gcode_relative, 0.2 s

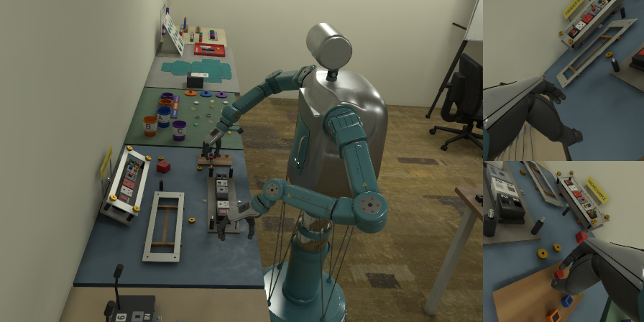R 452 -311 39, 0 0 -100, 87 50 0, 12, tips 15 27 124, 16 66 126, 6 44 74. L 381 359 122, 0 0 -100, -100 1 0, 73, tips 15 -3 124, 21 -91 126, 4 -91 125. Base. Camera 528 1459 1023, -11 -87 -49, -99 7 9

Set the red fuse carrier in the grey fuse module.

T1 G91 G1 X0.0 Y0.0 Z0.0 A0.0 B0.0 C0.0 S11.1
T1 M100 (thumb) 0.0 3.1 0.0
T1 M100 (index) 0.1 -3.2 0.0
